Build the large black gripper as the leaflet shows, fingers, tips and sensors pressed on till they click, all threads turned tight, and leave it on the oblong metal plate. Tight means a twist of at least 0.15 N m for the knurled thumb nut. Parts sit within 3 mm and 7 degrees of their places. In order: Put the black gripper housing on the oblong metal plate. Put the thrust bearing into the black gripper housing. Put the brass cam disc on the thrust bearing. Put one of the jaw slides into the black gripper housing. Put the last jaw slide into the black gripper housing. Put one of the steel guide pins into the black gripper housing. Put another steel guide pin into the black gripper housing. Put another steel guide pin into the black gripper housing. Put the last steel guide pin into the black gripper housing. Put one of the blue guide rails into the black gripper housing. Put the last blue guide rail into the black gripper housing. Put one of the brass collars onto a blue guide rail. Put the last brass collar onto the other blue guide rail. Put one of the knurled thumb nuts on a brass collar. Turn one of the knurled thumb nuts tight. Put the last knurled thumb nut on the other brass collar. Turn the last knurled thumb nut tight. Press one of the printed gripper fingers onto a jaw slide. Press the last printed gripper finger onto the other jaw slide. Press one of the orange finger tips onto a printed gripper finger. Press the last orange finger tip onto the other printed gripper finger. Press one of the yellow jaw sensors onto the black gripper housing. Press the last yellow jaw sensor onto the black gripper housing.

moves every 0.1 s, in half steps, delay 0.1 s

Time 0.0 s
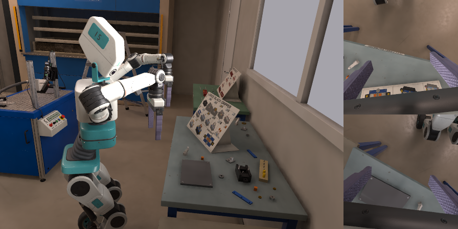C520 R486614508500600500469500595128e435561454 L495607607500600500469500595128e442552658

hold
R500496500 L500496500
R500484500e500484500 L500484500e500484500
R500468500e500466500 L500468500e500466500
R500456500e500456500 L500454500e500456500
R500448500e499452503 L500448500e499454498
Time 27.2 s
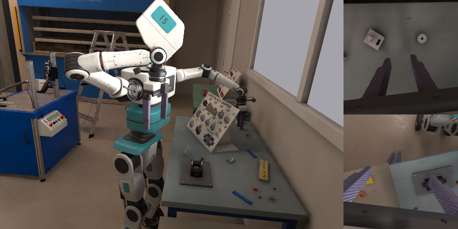C520 R490590478500600500542500591128e416536473 L631659650511599500506500400044e563567687

R496500500 L500500498
hold
R500500500
hold
hold
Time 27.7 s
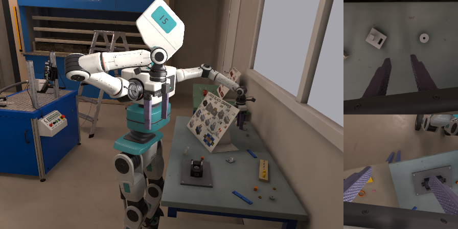C520 R489590478500600500542500591128e415537473 L631659649510599501506500400044e564567687

hold
L510482520500502498500
L523464544500506494500
L537460575500508490500
L546468597500510488500
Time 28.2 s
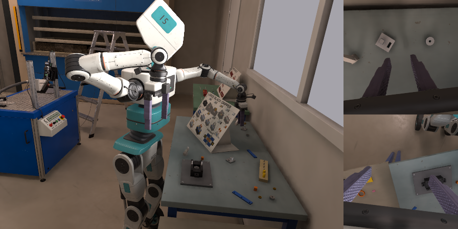C520 R489590478500600500542500591128e416537473 L637652661516599500502500400044e561567691

L552482605500512486500
L554498605500512486500
L552520605500512486500
L550536601500512486500
L541542581500510488500
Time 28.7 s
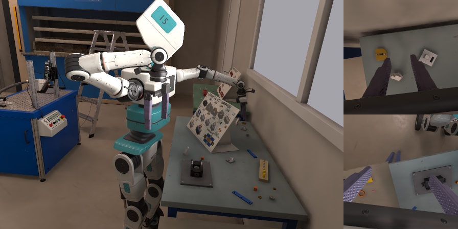C520 R489590478500600500542500591128e416537473 L650654687527596497491499400044e559572693

L529538555500506490500
L515522528
L506508508
hold
hold
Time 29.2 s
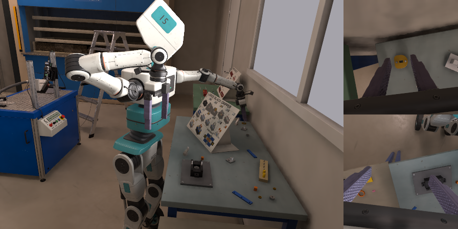C520 R489590478500600500542500591128e416537473 L654660695531595496488500401044e561576690

L500510500502502500500
L500522502
L500526500500502500500
L500524500
L500514500
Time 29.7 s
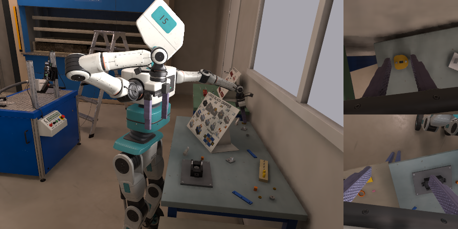C520 R489590478500600500542500591128e416537473 L654665695530595496487500401044e562578689

L500504500
hold
L500500500500500500460
L500500500500500500460
L500500500500500500460
L500500500500500500467
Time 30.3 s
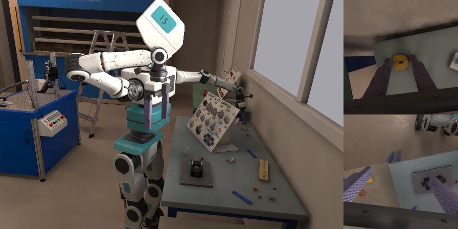C520 R489590478500600500542500591128e416537473 L654665695531595496487500401026e562578689

hold
L500500500
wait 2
L500480498
L496456494500498500500e486470518
L478432476500494500500e469454535
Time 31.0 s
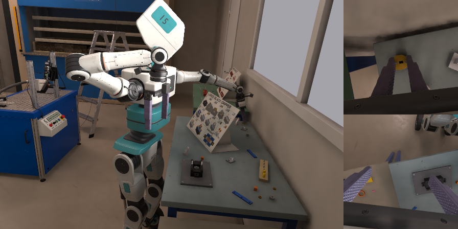C520 R489590478500600500542500591128e416537473 L654661694531595496487500401025e561575690

L459418453500490502500
L441408431500486504500
L430402415500482506500
L424398407500480506500
L420398405498478506500
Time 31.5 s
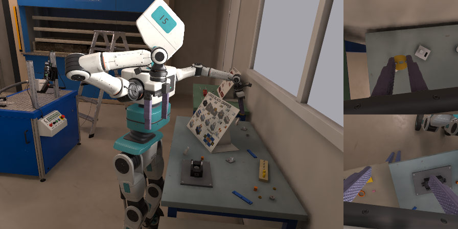C520 R489590478500600500542500591128e416537473 L638635675529596501502501400025e548568703

L420398405498478506500
L420398405500478506500
L420398405500480506500
L420398403498480506500e525448470
L420404403498478506500
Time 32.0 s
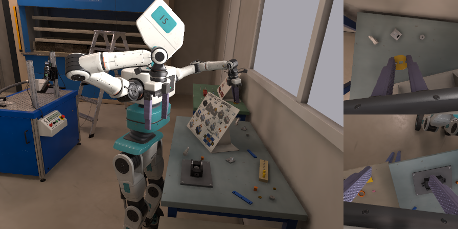C520 R489590478500600500542500591128e416537473 L616608649526596506522500402025e550561700

L420412405500478506500
L420438403498480508500
L418470400498480508500
L418490400498480506500
L420498401498480504500e525450438
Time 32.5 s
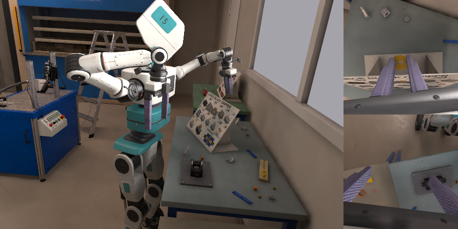C520 R489590478500600500542500591128e416537473 L592593621521597510543500410025e558546686

L420502401496478506500e523448430
L418502402496478506500e521450422
L430502417498484506500
L447500437498488504500
L471500463498492504500
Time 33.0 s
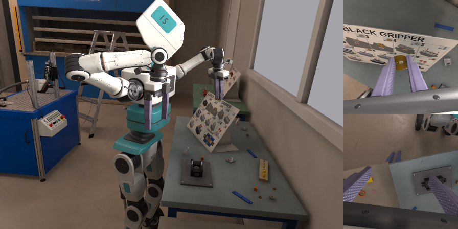C520 R489590478500600500542500591128e416537473 L575594601517598512556500417025e563534668

L488502486
hold
L498500498
hold
B495500496
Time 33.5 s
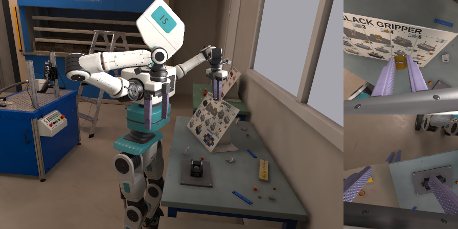C520 R489590478500600500542500591128e416537473 L573594599516598512557501418025e563534666

B485500487
B472501477
L494496500 B460501467
R494498502 B450502458
B443502452
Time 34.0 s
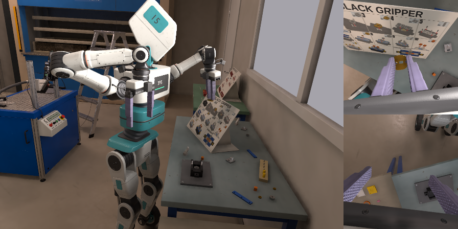C520 R458590485500600500553500585128e389537486 L556594596517598510547501412025e555534664

R496500500 B439503449
B439503449
L500500500 B441503451
L502502500498500500500 B447502455
B455502462
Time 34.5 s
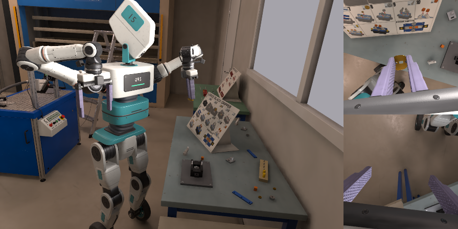C520 R410590505501600500568500574128e342537519 L527594595519598506530500405025e539534662

R504500499 B466501471
B478501481
L504502499 B491500491
R506502498 B505500494
L504500499 B519500487
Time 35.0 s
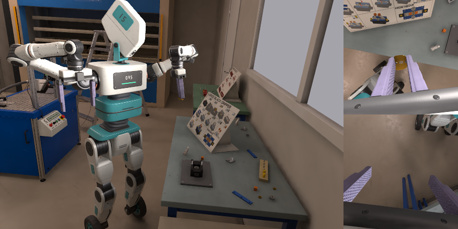C520 R399590511501600500571500570128e328537531 L520594595519598505525500403025e535534661

B531499476
R500502496 L502502495 B542498466
B551498459
B557498454
B561497451
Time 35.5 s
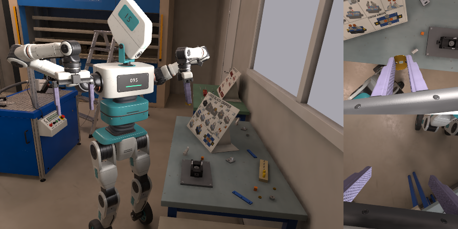C520 R400590495500600500580500560128e332537525 L532594563519598502512500401025e554534627

B562497450
R497500499 B559497452
B553498457
B545498464
B534499472
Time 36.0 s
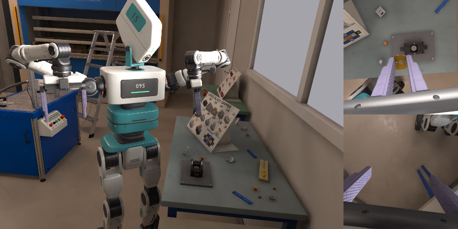C520 R397590476500600500589500545128e336537517 L539594519519598500495501400025e572534579

B522499481
R500498503
L499498506
hold
R501500502
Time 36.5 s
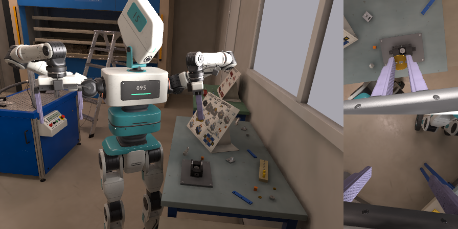C520 R396590473500600500591500542128e336537516 L539594512519598498491500400025e574534571

hold
hold
hold
hold
hold
